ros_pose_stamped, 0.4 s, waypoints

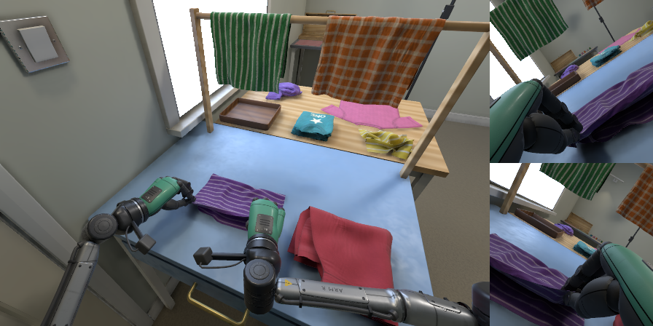R 495 20 825, 61 7 -79, 79 -14 60, 0, tips 11 42 124, 19 48 125, 3 49 127, -13 47 121, -27 49 110. L 529 202 826, 50 -35 -79, -73 34 -60, 0, tips 11 -41 125, 20 -48 125, 4 -51 126, -12 -47 122, -27 -49 109. Base. Head 6 32. Camera 155 9 1282, 76 8 -64, 10 -100 -1
right_pose: {position: {x: 0.4949, y: 0.0201, z: 0.8251}, orientation: {x: 0.705, y: 0.629, z: 0.268, w: 0.188}}
right_gripper: {position: 0.0000}
right_thumb: {thumb_x: 0.0114, thumb_y: 0.0416, thumb_z: 0.1240}
right_index: {index_x: 0.0188, index_y: 0.0484, index_z: 0.1248}
right_middle: {middle_x: 0.0029, middle_y: 0.0495, middle_z: 0.1266}
right_ring: {ring_x: -0.0128, ring_y: 0.0467, ring_z: 0.1212}
right_little: {little_x: -0.0271, little_y: 0.0494, little_z: 0.1096}
left_pose: {position: {x: 0.5290, y: 0.2021, z: 0.8260}, orientation: {x: -0.496, y: 0.807, z: -0.295, w: 0.127}}
left_gripper: {position: 0.0000}
left_thumb: {thumb_x: 0.0109, thumb_y: -0.0409, thumb_z: 0.1247}
left_index: {index_x: 0.0198, index_y: -0.0480, index_z: 0.1248}
left_middle: {middle_x: 0.0039, middle_y: -0.0509, middle_z: 0.1260}
left_ring: {ring_x: -0.0124, ring_y: -0.0471, ring_z: 0.1219}
left_little: {little_x: -0.0271, little_y: -0.0489, little_z: 0.1093}
base: {forward: 0.0000, left: 0.0000, turn_left: 0.000}
head: {pan: 0.100, tilt: 0.551}

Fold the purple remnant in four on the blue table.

right_pose: {position: {x: 0.4867, y: 0.0213, z: 0.8111}, orientation: {x: 0.702, y: 0.621, z: 0.283, w: 0.203}}
right_gripper: {position: 0.0007}
right_thumb: {thumb_x: 0.0177, thumb_y: 0.0677, thumb_z: 0.1122}
right_index: {index_x: 0.0195, index_y: 0.0343, index_z: 0.1189}
right_middle: {middle_x: 0.0047, middle_y: 0.0398, middle_z: 0.1213}
right_ring: {ring_x: -0.0127, ring_y: 0.0465, ring_z: 0.1211}
left_pose: {position: {x: 0.5206, y: 0.2053, z: 0.8100}, orientation: {x: -0.491, y: 0.802, z: -0.310, w: 0.137}}
left_thumb: {thumb_x: 0.0170, thumb_y: -0.0600, thumb_z: 0.1175}
left_index: {index_x: 0.0194, index_y: -0.0387, index_z: 0.1209}
left_middle: {middle_x: 0.0042, middle_y: -0.0452, middle_z: 0.1237}
left_ring: {ring_x: -0.0123, ring_y: -0.0478, ring_z: 0.1219}
left_little: {little_x: -0.0275, little_y: -0.0496, little_z: 0.1092}
head: {pan: 0.098, tilt: 0.551}
